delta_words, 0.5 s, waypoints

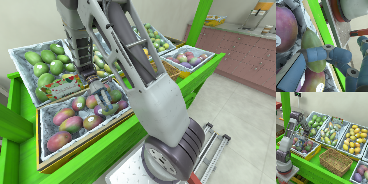R -143 409 297, 54 60 -59, 9 -74 -66, 30, tips 18 27 98, 18 74 147, -18 13 144, -18 -47 148. Base. Camera 572, 0 71 70, 100 0 0

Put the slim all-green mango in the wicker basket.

R up 15 away 1 tipaway 0 open 1t500500500i500500500m500489495r500515499 B500500500
